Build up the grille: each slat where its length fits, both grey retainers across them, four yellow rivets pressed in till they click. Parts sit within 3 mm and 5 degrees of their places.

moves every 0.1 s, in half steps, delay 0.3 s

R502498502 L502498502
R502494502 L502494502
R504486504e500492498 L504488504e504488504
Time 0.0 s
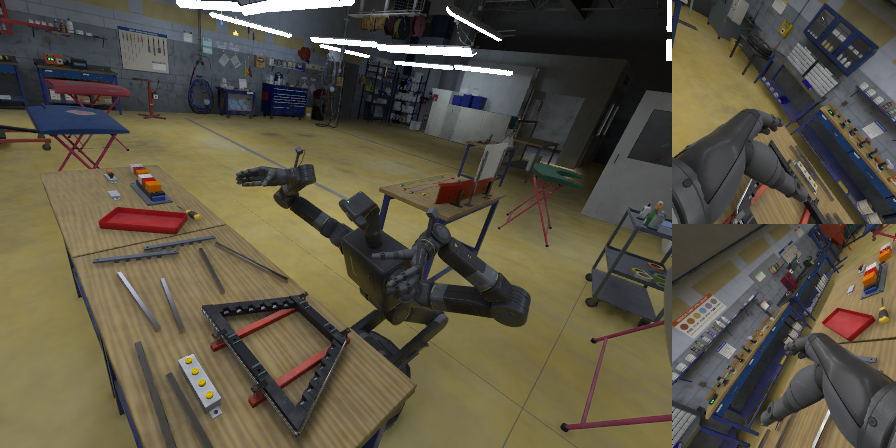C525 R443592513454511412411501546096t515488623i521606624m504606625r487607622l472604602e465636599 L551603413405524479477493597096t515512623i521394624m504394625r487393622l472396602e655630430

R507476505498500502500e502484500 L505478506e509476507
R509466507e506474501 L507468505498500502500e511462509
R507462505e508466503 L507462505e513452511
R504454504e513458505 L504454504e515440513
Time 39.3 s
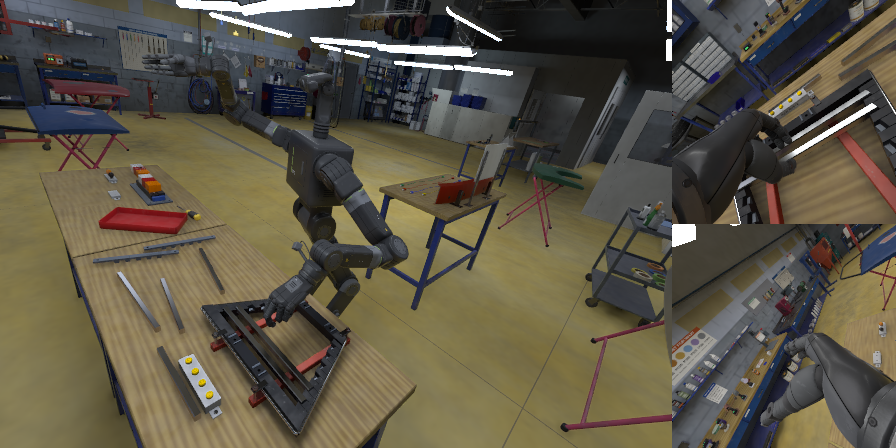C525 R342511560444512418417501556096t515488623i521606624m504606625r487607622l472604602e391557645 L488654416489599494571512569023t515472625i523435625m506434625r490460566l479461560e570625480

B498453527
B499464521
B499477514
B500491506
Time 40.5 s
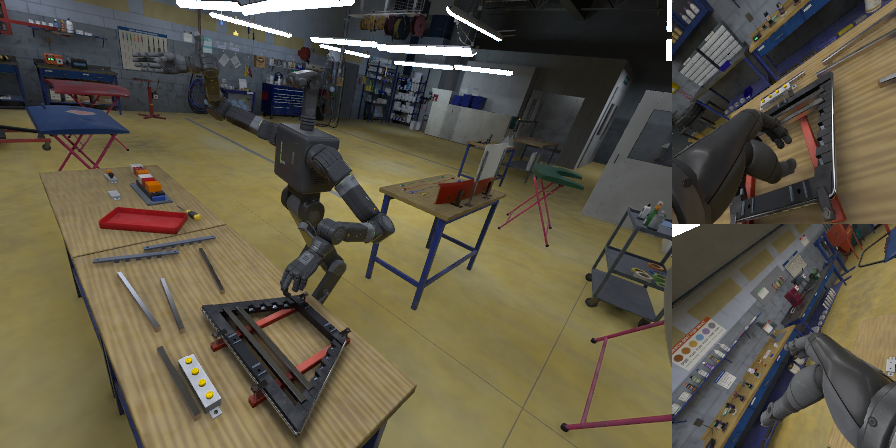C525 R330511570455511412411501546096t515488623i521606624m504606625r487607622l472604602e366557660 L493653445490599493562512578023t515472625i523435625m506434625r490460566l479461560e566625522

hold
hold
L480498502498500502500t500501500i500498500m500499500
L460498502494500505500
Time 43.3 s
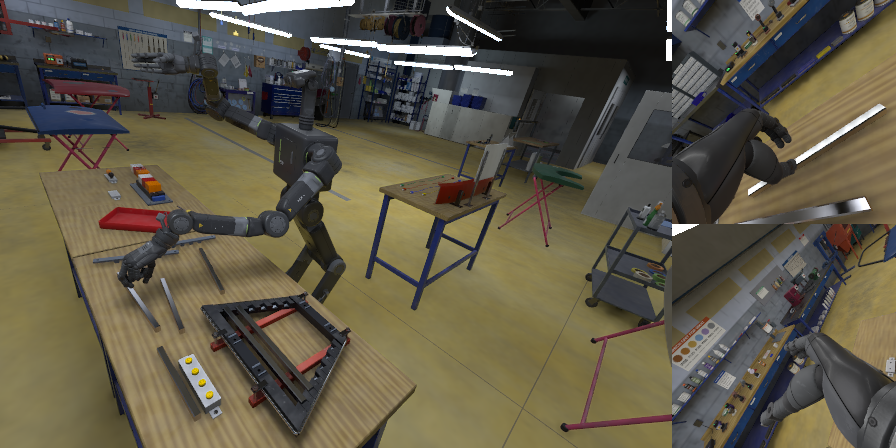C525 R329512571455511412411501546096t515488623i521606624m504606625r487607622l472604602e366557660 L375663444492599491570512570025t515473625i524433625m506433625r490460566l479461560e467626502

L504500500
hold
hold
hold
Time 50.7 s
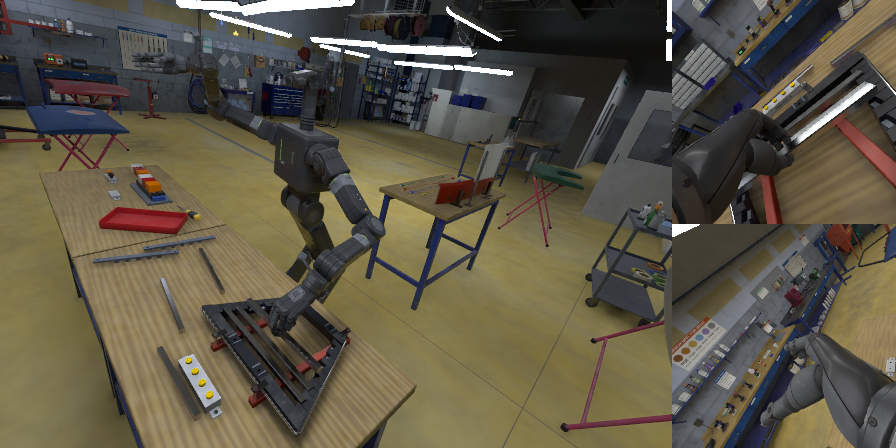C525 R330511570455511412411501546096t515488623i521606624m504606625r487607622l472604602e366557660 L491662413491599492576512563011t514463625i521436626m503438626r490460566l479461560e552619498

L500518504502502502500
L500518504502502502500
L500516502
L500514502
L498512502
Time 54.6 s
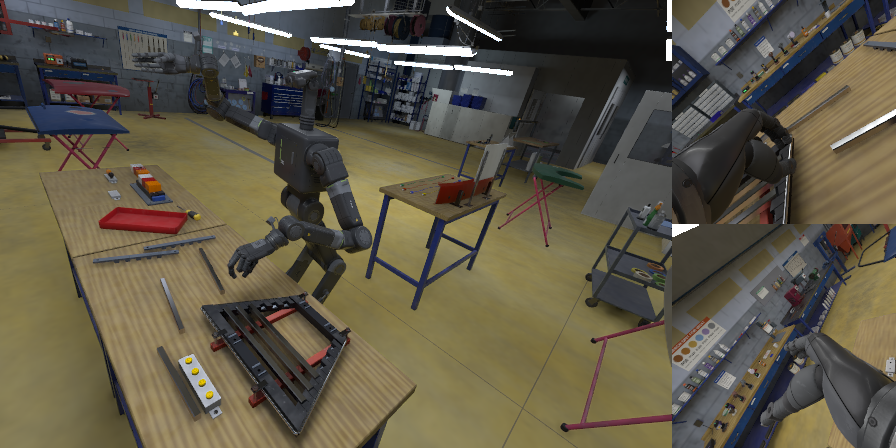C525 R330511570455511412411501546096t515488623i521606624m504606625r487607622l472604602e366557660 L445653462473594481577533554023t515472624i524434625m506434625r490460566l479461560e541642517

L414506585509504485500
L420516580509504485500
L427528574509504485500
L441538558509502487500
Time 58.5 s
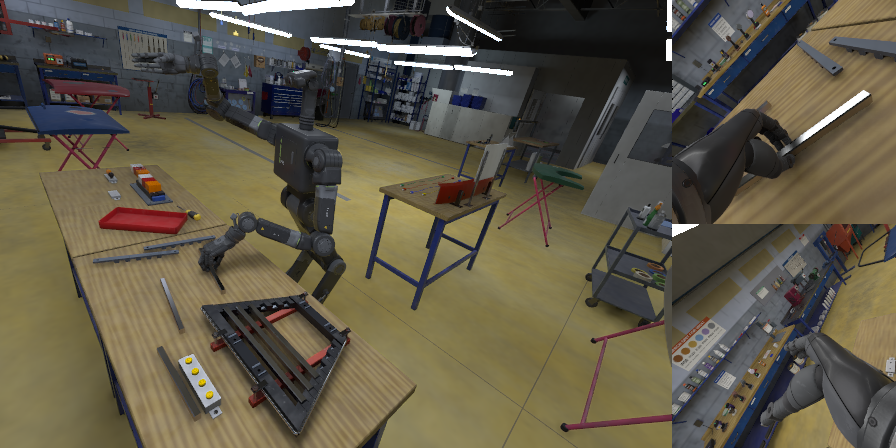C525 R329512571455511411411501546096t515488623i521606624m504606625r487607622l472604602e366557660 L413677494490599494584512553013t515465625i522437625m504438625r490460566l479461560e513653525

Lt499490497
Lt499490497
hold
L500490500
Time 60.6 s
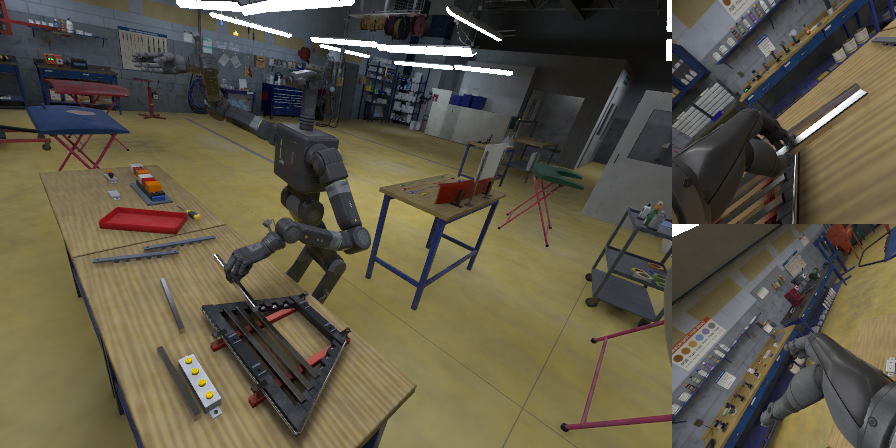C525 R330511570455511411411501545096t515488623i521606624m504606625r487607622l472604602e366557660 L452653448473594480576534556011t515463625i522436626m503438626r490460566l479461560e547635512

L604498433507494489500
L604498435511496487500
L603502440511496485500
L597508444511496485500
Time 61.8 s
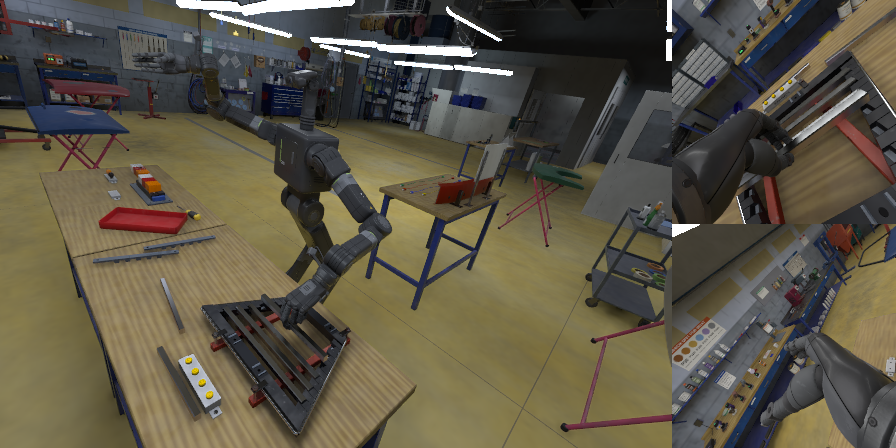C525 R330511570455511411411501546096t515488623i521606624m504606625r487607622l472604602e366557660 L498661419491599493576512564011t515463625i522436626m503438626r490460566l479461560e559619504

hold
hold
L496496502
L494496505
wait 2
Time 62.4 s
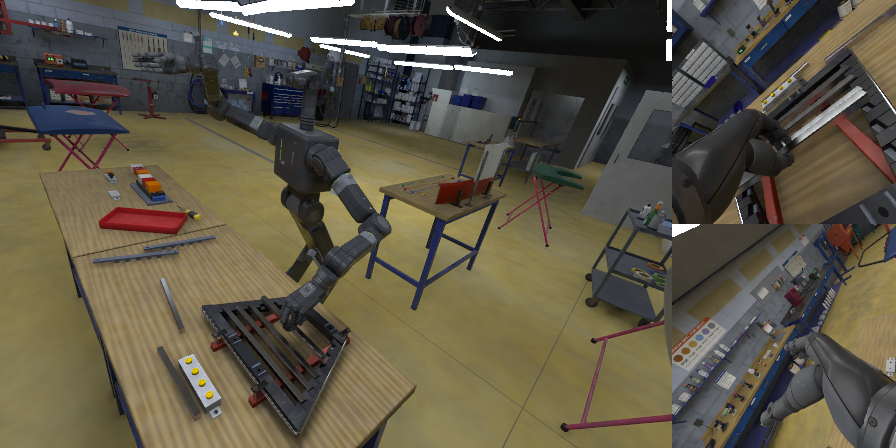C525 R330511570455511412411501546096t515488623i521606624m504606625r487607622l472604602e366557660 L498662419491599492576512564011t515463625i522436626m503438626r490460566l479461560e559619504

hold
L500506502500502502500
L500516502
L498522502
L498520502
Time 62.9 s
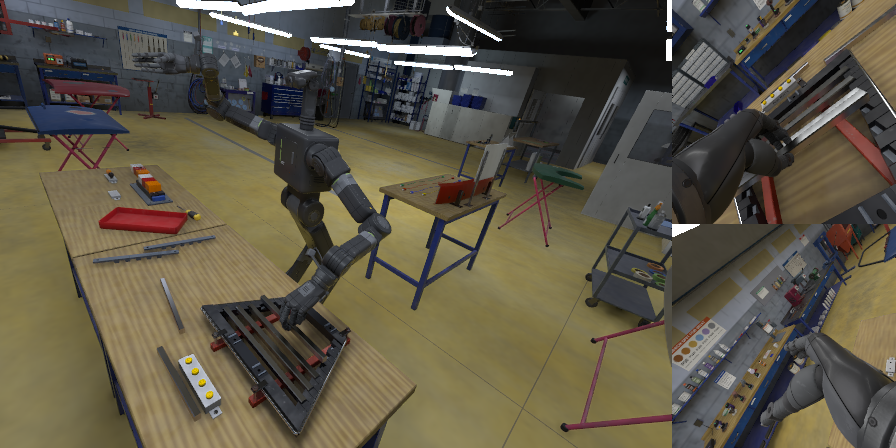C525 R330511570455511411411501546096t515488623i521606624m504606625r487607622l472604602e366557660 L497662420491599492576512564011t515463625i522436626m503438626r490460566l479461560e559619505

L498516502
L500514502
L500512502
L500512502
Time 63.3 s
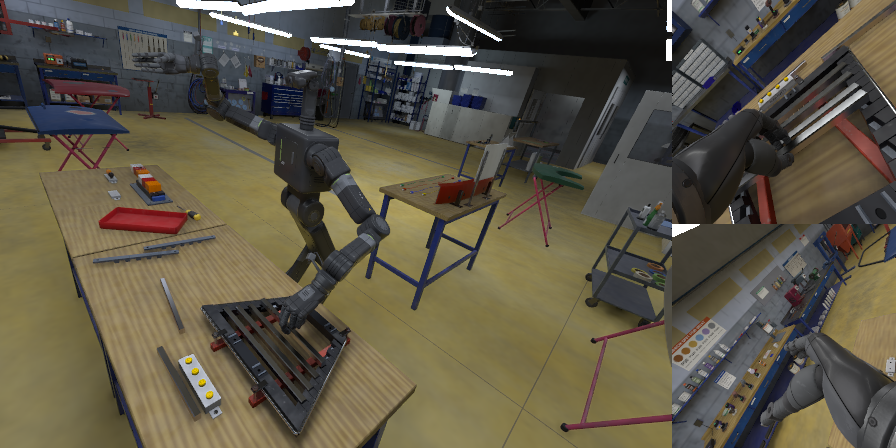C525 R330511570455511411411501546096t515488623i521606624m504606625r487607622l472604602e366557660 L497666420490599493577512563011t515463625i522436626m503438626r490460566l479461560e558621505

L498506502
hold
hold
Lt499497499i500502500m500503499
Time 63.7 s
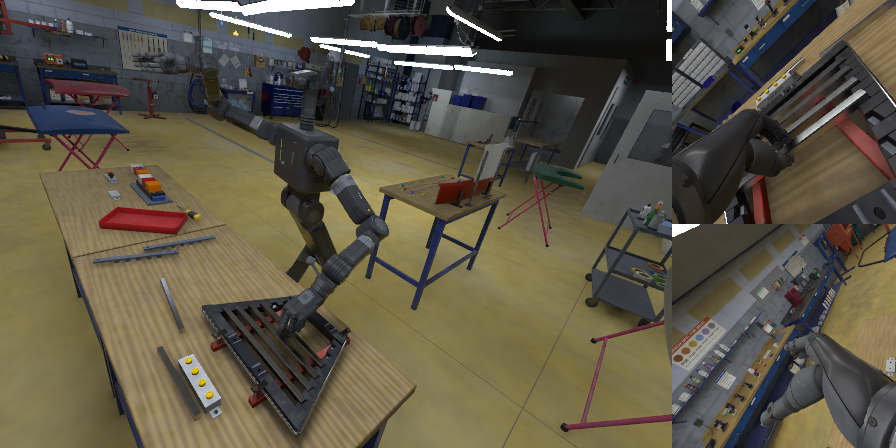C525 R330511570455511411411501546096t515488623i521606624m504606625r487607622l472604602e366557660 L497669420490599493577512563011t515463625i522436626m503438626r490460566l479461560e557622505

Lt500499500i500501500m500501500
L500498502t500501500i500499500m500499500
hold
Lt500501500i500498500m500498500
Lt500502500i500497500m500497500
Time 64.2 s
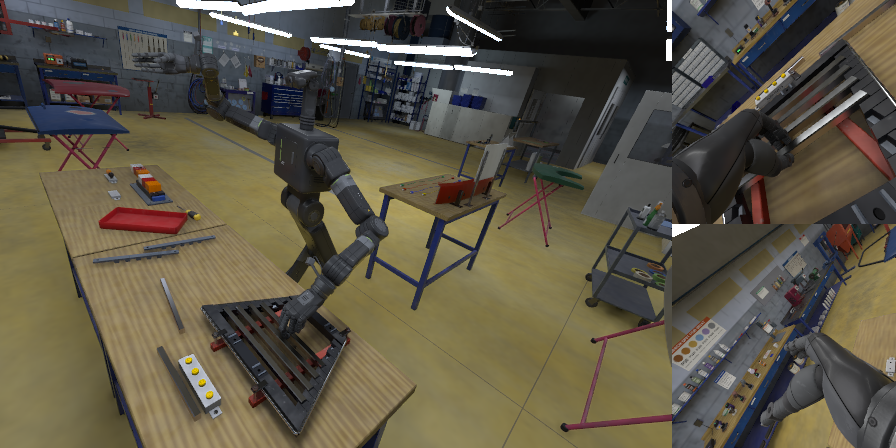C525 R330511570455511411411501546096t515488623i521606624m504606625r487607622l472604602e366557660 L497669420490599493577512563012t515464625i522436627m503437626r490460566l479461560e557622506

Lt500506500i500496500m500494500
Lt500507499i501499499m501494499
Li501502499m502495499
Lm503496500
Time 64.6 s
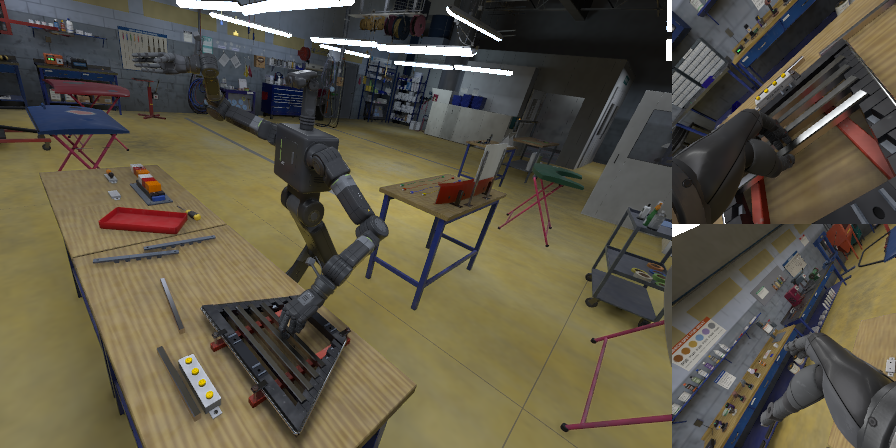C525 R330511570455511411411501546096t515488623i521606624m504606625r487607622l472604602e366557660 L497670420490599493577512563016t515465625i522433626m503436626r490460566l479461560e557622506

L498496500t500501500m503497500
L498482500m503498500
L494464503
L482440506496500500500m500502501
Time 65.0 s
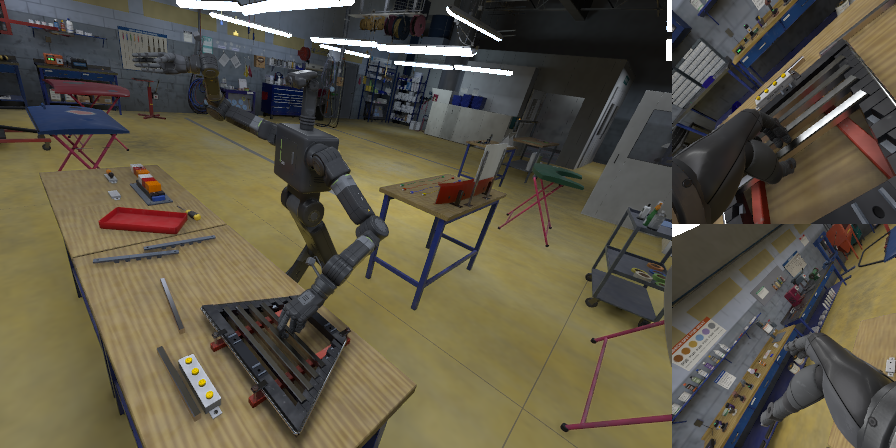C525 R330511570455511411411501546096t515488623i521606624m504606625r487607622l472604602e366557660 L497669420490599492577513563024t515472624i523433626m505431625r490460566l479461560e557622506

L467428511490500501500m499504501
L436434520482502502500m499505500
L406452529474502503500
L387474533472502503500
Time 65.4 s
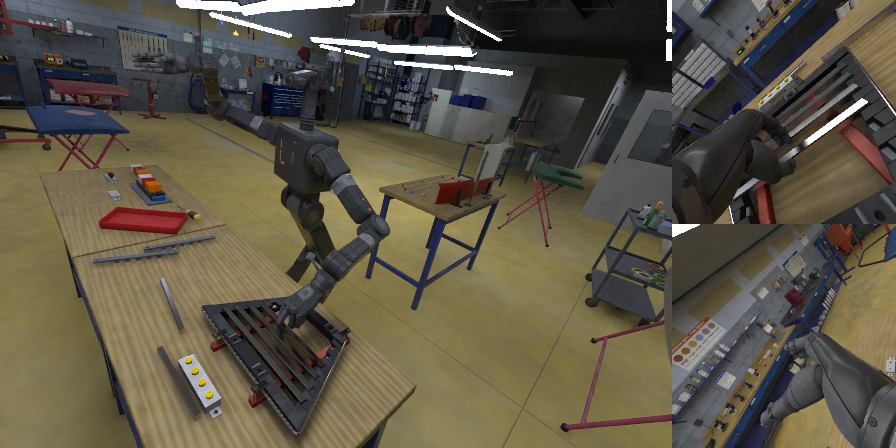C525 R330511570455511412411501546096t515488623i521606624m504606625r487607622l472604602e366557660 L496664420490599492577513563025t515472624i523434625m508430625r490460566l479461560e558621505

L381486534474502505500
L381494532478502504500
L381496532482502504500
L381498532486502503500
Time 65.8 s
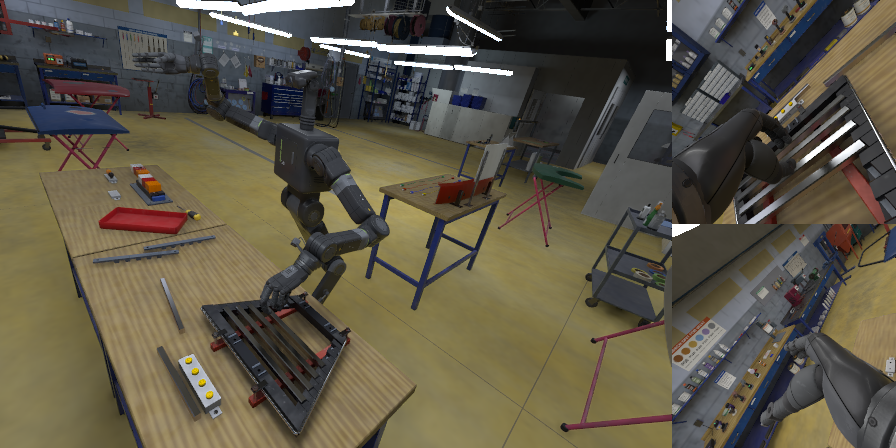C525 R330511570455511412411501546096t515488623i521606624m504606625r487607622l472604602e366557660 L480654424488597477577524559023t515472624i523434625m507435625r490460566l479461560e557622505

L382498530492504503500
L382498530498504500500
L384496528506504497500
L382498528512504497500
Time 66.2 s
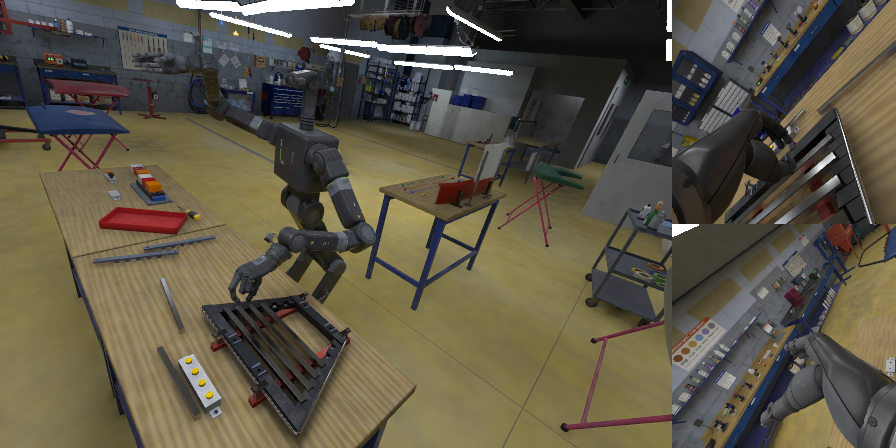C525 R330511570455511412411501546096t515488623i521606624m504606625r487607622l472604602e366557660 L457653430486593465577532555023t515472624i523434625m507435625r490460566l479461560e545631504

L382498528518504498500
L382504528522504498500
L386508525526504495500
L394520523525504493500
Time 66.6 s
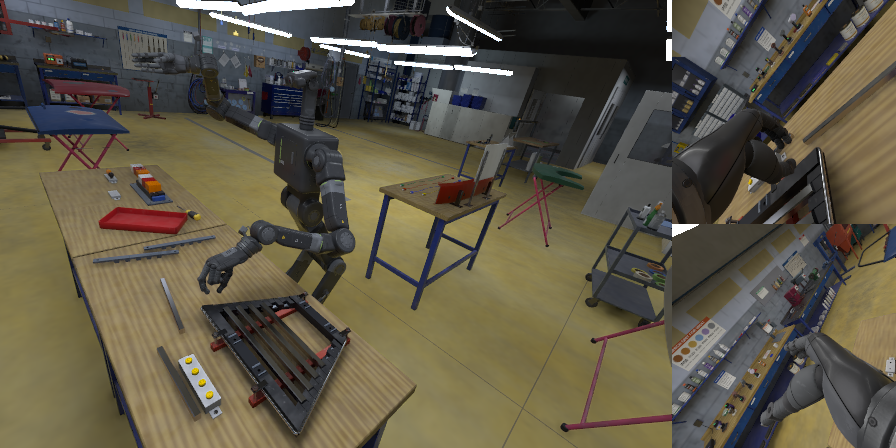C525 R329511570455511412411501546096t515488623i521606624m504606625r487607622l472604602e366557660 L433653435486594468579530554023t515472624i523434625m507435625r490460566l479461560e525636499

L407530519524504496500
L435544516518502496500
L463546510510502499500
L486540505
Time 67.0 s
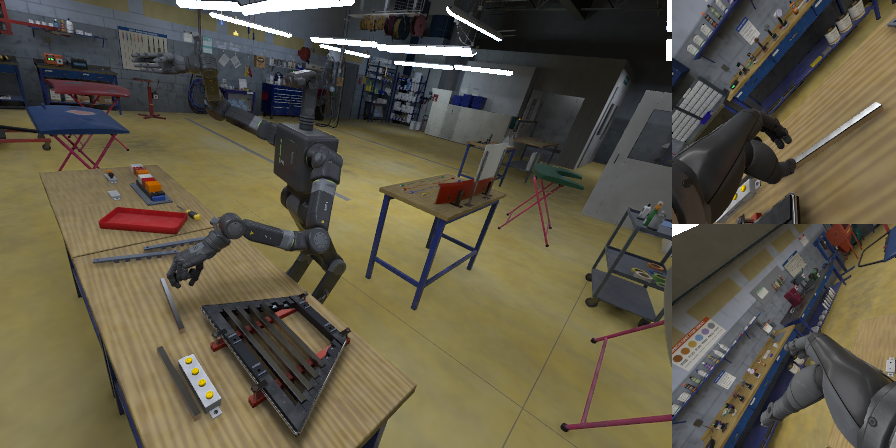C525 R329512570455511412411501546096t515488623i521606624m504606625r487607622l472604602e366557660 L410655441489598484581519556023t515472624i523434625m507435625r490460566l479461560e502635496

L498528502
L502514502
L502504500
hold
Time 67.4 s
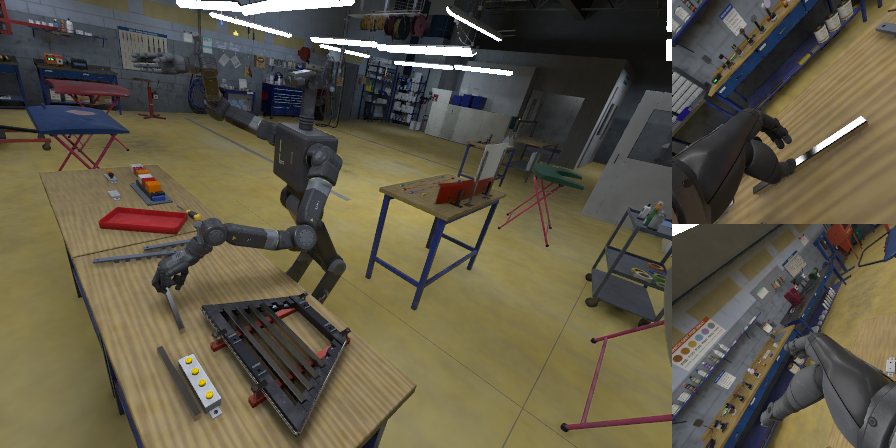C525 R329512570455511412411501546096t515488623i521606624m504606625r487607622l472604602e366557660 L400664443490599493582512556023t515472624i523434625m507435625r490460566l479461560e492635497

L500498500502500500500
hold
L502496502
hold
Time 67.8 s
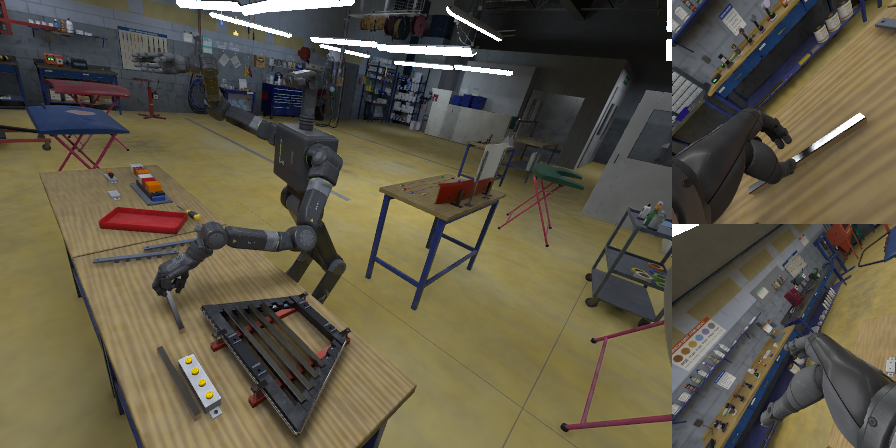C525 R329512570455511412411501546096t515488623i521606624m504606625r487607622l472604602e366557660 L400667443490599493582512556023t515472624i523434625m507435625r490460566l479461560e492635498

hold
L504510500t500501500i500499500m500498500
L504526500498498500500
L504540502
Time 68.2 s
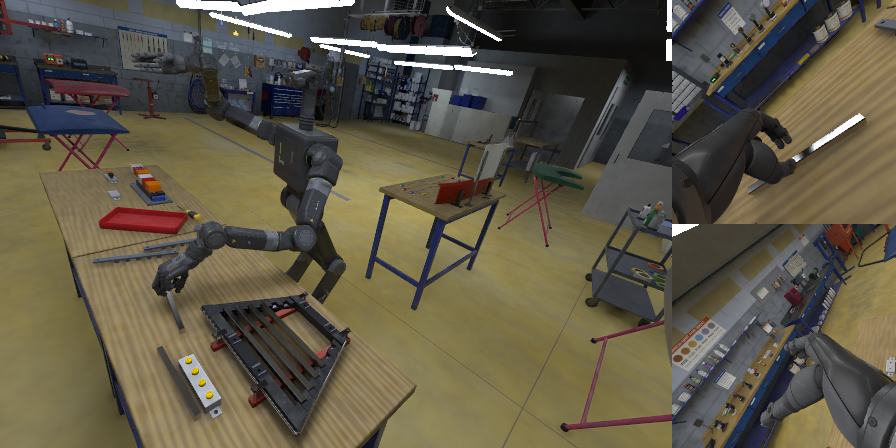C525 R329512570455511411411501546096t515488623i521606624m504606625r487607622l472604602e366557660 L400666443490599494582512556023t515472624i523434625m507435625r490460566l479461560e492635497

L502542502
L504536500
L502524500
L502512502
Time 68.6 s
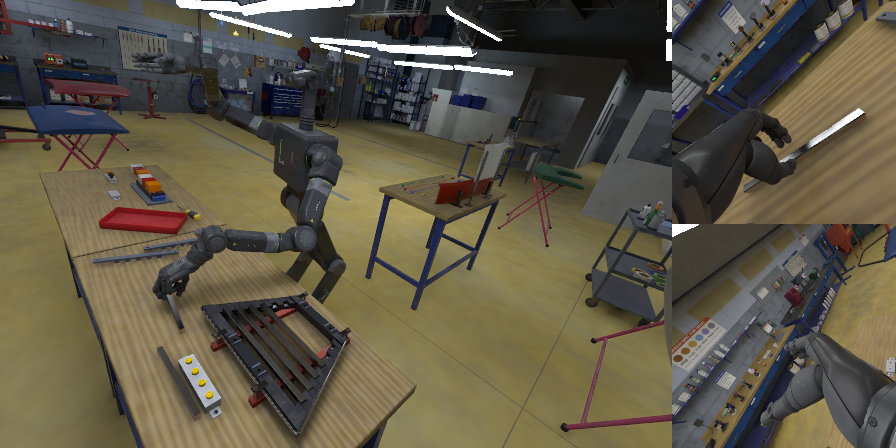C525 R329512570455511411411501546096t515488623i521606624m504606625r487607622l472604602e366557660 L401672443490599493582512557025t514473624i523433625m507433625r490460566l479461560e493637499

hold
hold
hold
hold
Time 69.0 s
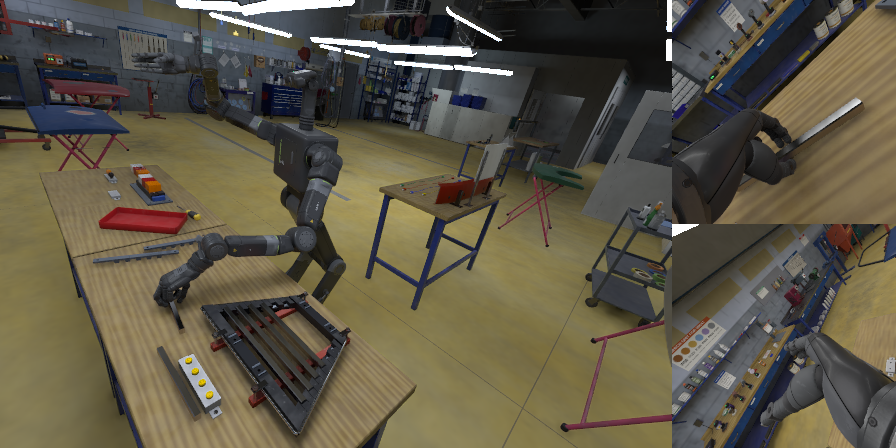C525 R329512570455511411411501546096t515488623i521606624m504606625r487607622l472604602e366557660 L401677443490599493582512557025t514473624i523433625m507433625r490460566l479461560e493638500

hold
hold
L504496500
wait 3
Lt501495500i498502500m499503500
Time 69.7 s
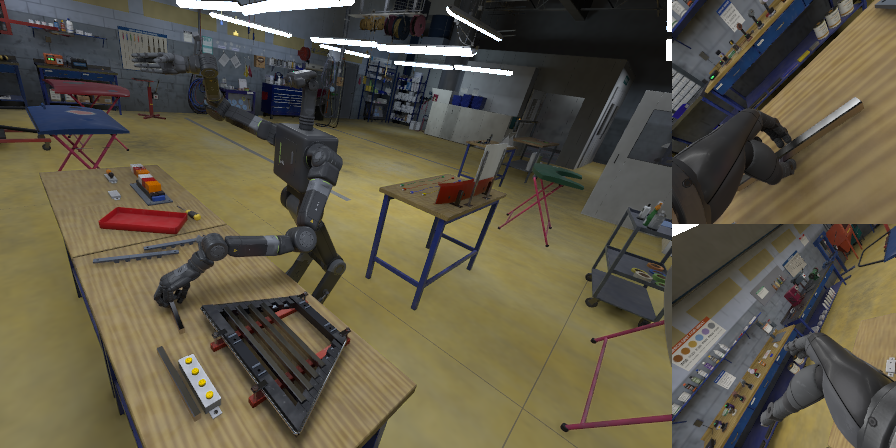C525 R329512570455511411411501546096t515488623i521606624m504606625r487607622l472604602e366557660 L401677443490599493582512557025t514473624i523433625m507433625r490460566l479461560e493638500

Lt500497501i499502500
Lt500496500i499502500
Lt500495500i500502500m499503500
Lt501494500i500502500m499503500
Lt501494500i500502500m499503500
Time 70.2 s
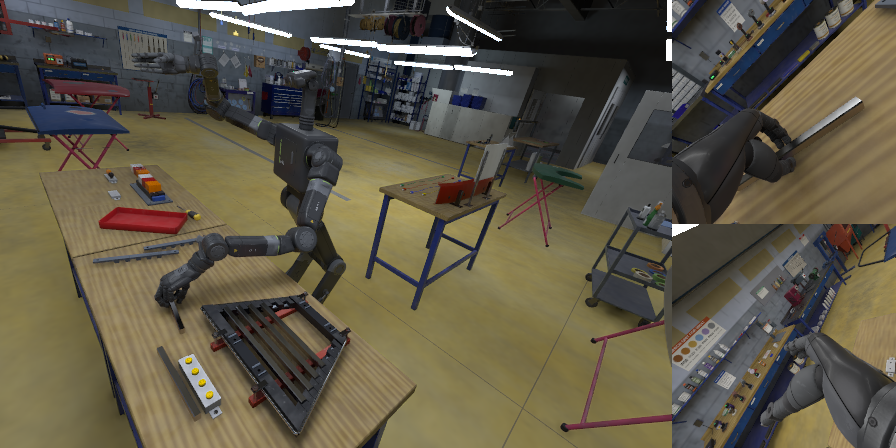C525 R329512570455511411411501546096t515488623i521606624m504606625r487607622l472604602e366557660 L401677443490599493582512557020t515470625i522435626m506435625r490460566l479461560e493638500

Lt501494499i500502500m499504499
Lt501491498i500502500
Lt501490497
Lt500490497i500502500m499504499
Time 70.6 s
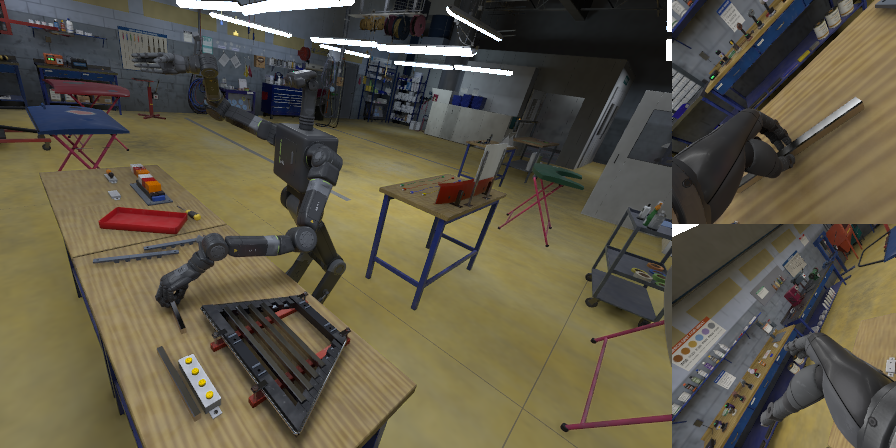C525 R329512570455511411411501546096t515488623i521606624m504606625r487607622l472604602e366557660 L401677443490599493582512557013t515465625i522436626m505438625r490460566l479461560e493638500

Lt499490497
Lt499490497
hold
L502490500
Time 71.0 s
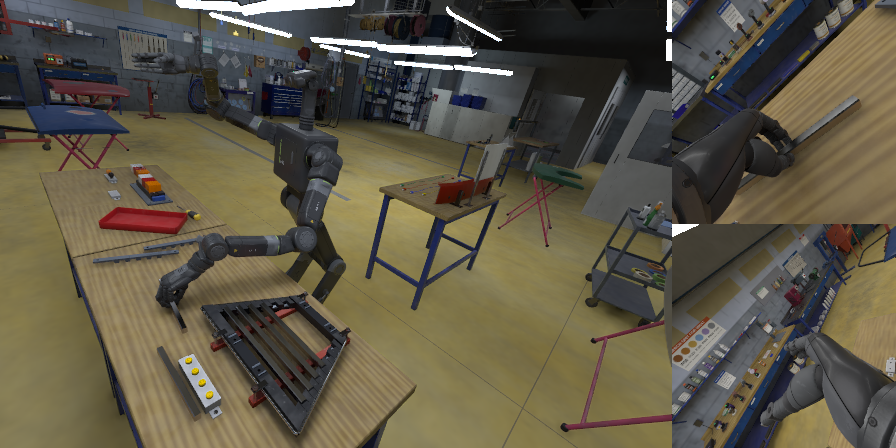C525 R329512570455511411411501546096t515488623i521606624m504606625r487607622l472604602e366557660 L401677443490599493582512557011t515463624i522436626m503437626r490460566l479461560e493638500

L502474500
L506446499500500502500
L514420499498500502500
L538410496497500506500
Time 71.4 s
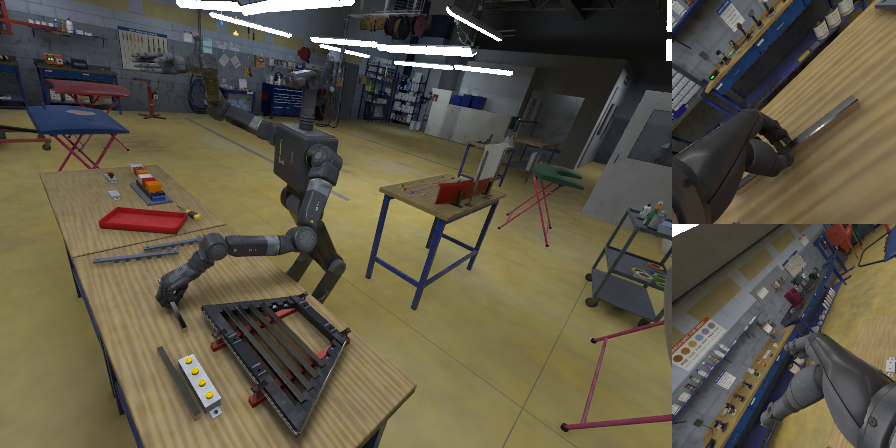C525 R329512570455511411411501546096t515488623i521606624m504606625r487607622l472604602e366557660 L401676443490599493582512557011t515462624i522435626m503437626r490460566l479461560e493638500

L570416493493498511500
L601436486489498515500e599508502
L619456482489498515500
L623474482489498515500
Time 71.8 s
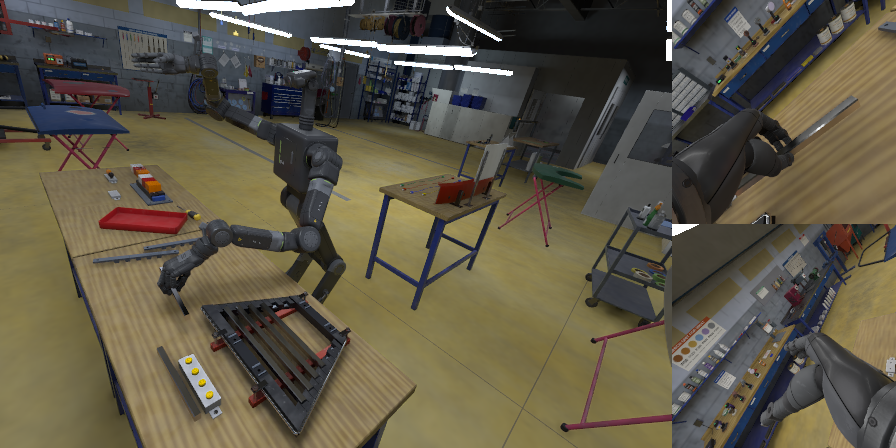C525 R329512570455511411411501546096t515488623i521606624m504606625r487607622l472604602e366557660 L406661442487599491581516557011t515462624i522435627m503437626r490460566l479461560e496636497

L625486482491496513500
L623492482493496511500
L625496482495498509500
L623498482496498504500
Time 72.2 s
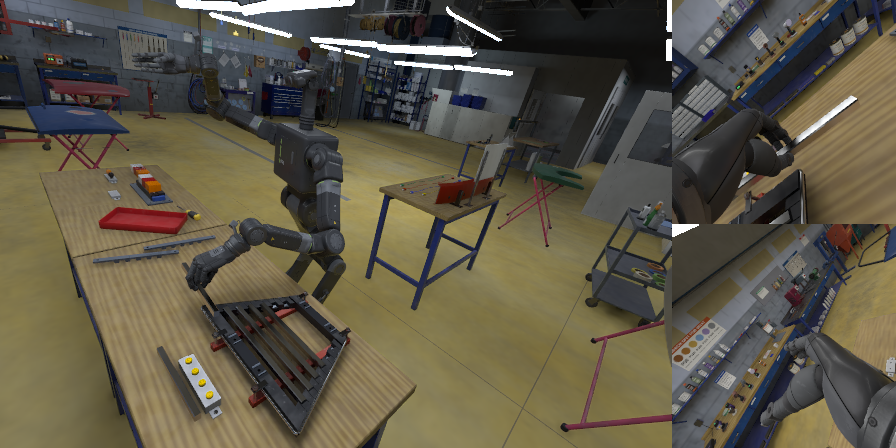C525 R330511570455511411411501545096t515488623i521606624m504606625r487607622l472604602e366557660 L428653438477596483578528556011t515462624i522435627m503437626r490460566l479461560e518637498

L625498480500496500500
L621498480502496496500e577470526
L621498480505496493500e567470526
L621498480507498489500e558468520
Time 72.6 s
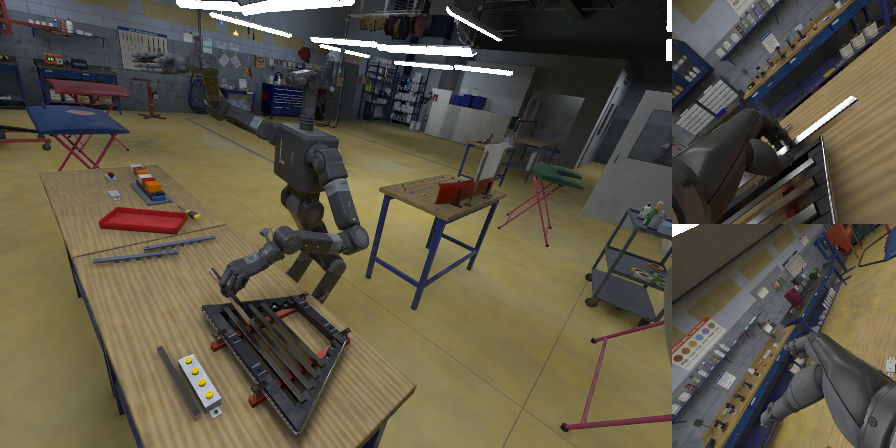C525 R329512570455511411411501545096t515488623i521606624m504606625r487607622l472604602e366557660 L453653434473594479575534557011t515462624i522435627m503437626r490460566l479461560e541633504

L620498478511498487500
L618502478511498485500
L612508479513496485500
L599516482513496485500
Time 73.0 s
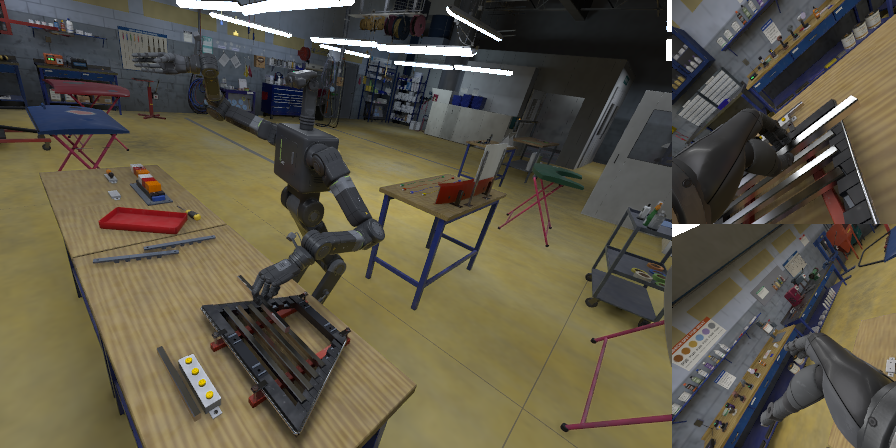C525 R330511570455511411411501545096t515488623i521606624m504606625r487607622l472604602e366557660 L477653430478596482575529559011t515462624i522435627m503437626r490460566l479461560e555627509

L579526486511498487500
L551534491507500489500
L524534498
L506526501
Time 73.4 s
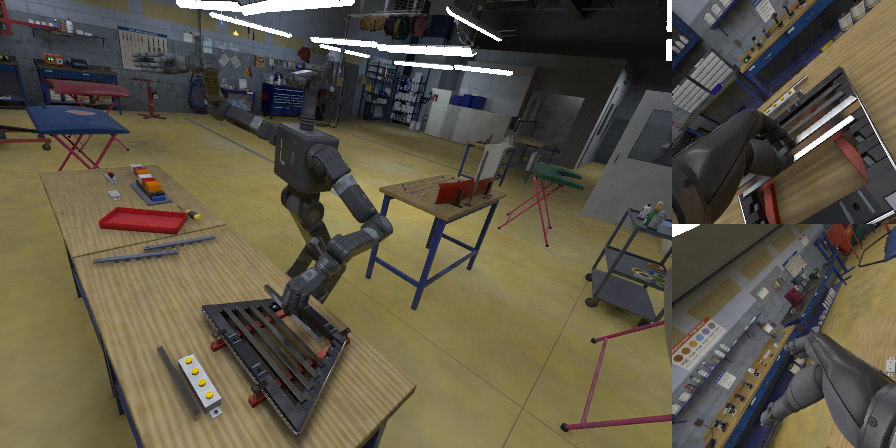C525 R330511570455511411411501545096t515488623i521606624m504606625r487607622l472604602e366557660 L500656426488599491576515563011t515462624i522435627m503437626r490460566l479461560e562621511

L498512502
hold
hold
hold
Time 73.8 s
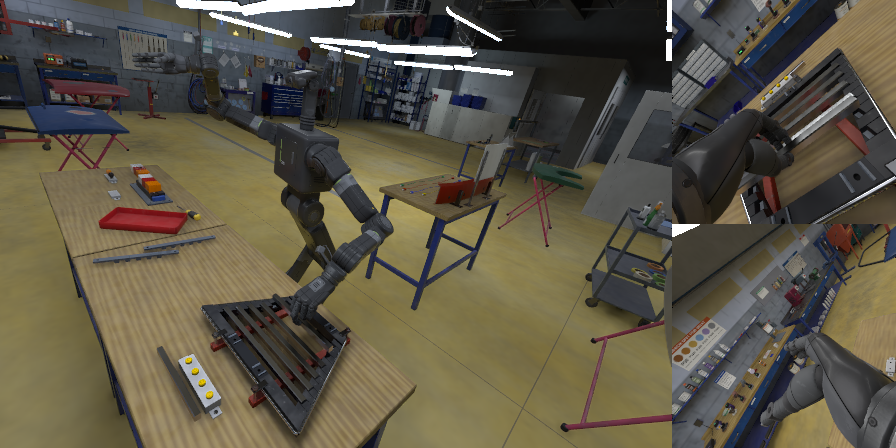C525 R330511570455511411411501546096t515488623i521606624m504606625r487607622l472604602e366557660 L504662425491599492577512563011t515462624i522435627m503437626r490460566l479461560e562622511

hold
hold
L496496502
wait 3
L498506502
